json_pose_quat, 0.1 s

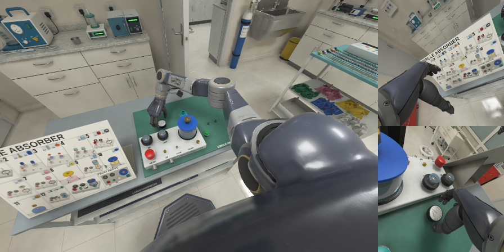R 560 -123 64, 0 0 -100, -50 87 -1, 62, tips 15 8 125, 24 85 126, 6 85 126, -10 40 66, -21 39 60. L 319 371 309, 0 0 -100, -100 0 0, 96, tips 15 12 123, 21 -106 124, 4 -106 125, -13 -107 122, -28 -104 102. Base. Head -30 54. Camera 97 -36 627, 51 -30 -81, -50 -86 0
{"right": {"position": [0.560, -0.123, 0.064], "rotation": [0.000, -0.257, 0.966, -0.003], "gripper": 0.062, "thumb": [0.015, 0.008, 0.125], "index": [0.024, 0.085, 0.126], "middle": [0.006, 0.085, 0.126], "ring": [-0.010, 0.040, 0.066], "little": [-0.021, 0.039, 0.060]}, "left": {"position": [0.319, 0.371, 0.309], "rotation": [0.002, 0.707, -0.707, 0.000], "gripper": 0.096, "thumb": [0.015, 0.012, 0.123], "index": [0.021, -0.106, 0.124], "middle": [0.004, -0.106, 0.125], "ring": [-0.013, -0.107, 0.122], "little": [-0.028, -0.104, 0.102]}, "base": [0.000, 0.000, 0.000], "head": [-0.528, 0.941]}

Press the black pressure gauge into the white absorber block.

{"right": {"position": [0.560, -0.124, 0.055], "gripper": 0.055, "thumb": [0.015, 0.015, 0.125], "index": [0.024, 0.082, 0.126], "middle": [0.006, 0.081, 0.125], "ring": [-0.010, 0.040, 0.065], "little": [-0.021, 0.039, 0.059]}, "left": {"position": [0.319, 0.370, 0.309], "rotation": [0.001, 0.707, -0.707, 0.000]}}
